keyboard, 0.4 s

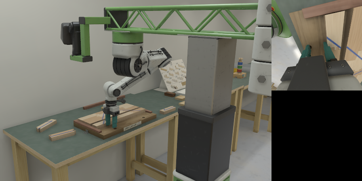R -143 629 1535, 0 100 -1, -74 0 68, 46. Base. Camera 677, 0 26 97, 100 -1 0

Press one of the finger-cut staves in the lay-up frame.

> a13 w11
